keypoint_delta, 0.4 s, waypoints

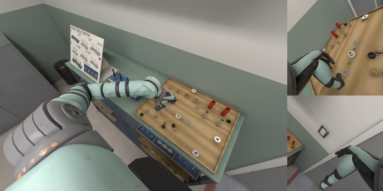R 506 75 -24, 0 100 0, 64 0 76, 81, tips 13 -10 103, 18 89 104, 3 90 105. L 99 528 354, 0 100 0, -92 0 -39, 20, tips 14 -17 91, 14 -62 91, 5 -36 62. Base. Head 40 47. Camera 582, -5 77 63, 100 6 0

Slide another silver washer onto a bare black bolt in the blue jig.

R499500500501499500501499500 L503547500495501499504501501t500500500i500499500m500500500 B500500500
